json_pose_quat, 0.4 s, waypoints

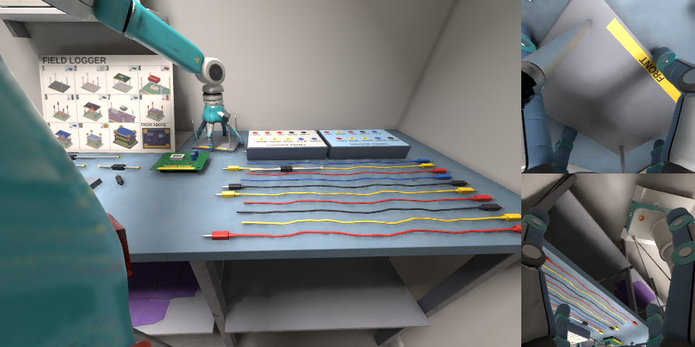R 469 -301 205, -4 18 -98, -83 54 13, 126, tips 0 -73 123, 72 0 123, 0 72 123, -72 0 123. L 433 578 13, -1 1 -100, -82 -57 1, 103, tips 0 59 123, 85 0 117, 0 -57 123, -85 0 117. Base. Head 46 34. Camera 139 64 267, 57 59 -57, 72 -70 0
{"right": {"position": [0.469, -0.301, 0.205], "rotation": [0.027, -0.471, 0.877, 0.089], "gripper": 0.126, "thumb": [0.000, -0.073, 0.123], "index": [0.072, 0.000, 0.123], "middle": [0.000, 0.072, 0.123], "ring": [-0.072, 0.000, 0.123]}, "left": {"position": [0.433, 0.578, 0.013], "rotation": [0.000, 0.887, -0.463, -0.007], "gripper": 0.103, "thumb": [0.000, 0.059, 0.123], "index": [0.085, 0.000, 0.117], "middle": [0.000, -0.057, 0.123], "ring": [-0.085, 0.000, 0.117]}, "base": [0.000, 0.000, 0.000], "head": [0.798, 0.600]}

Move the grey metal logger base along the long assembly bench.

{"right": {"position": [0.468, -0.302, 0.206]}, "left": {"position": [0.433, 0.559, 0.150], "rotation": [0.000, 0.883, -0.469, -0.005], "gripper": 0.088, "thumb": [0.000, 0.023, 0.118], "index": [0.086, 0.000, 0.117], "middle": [0.000, -0.004, 0.108], "ring": [-0.086, 0.000, 0.117]}, "head": [0.796, 0.600]}
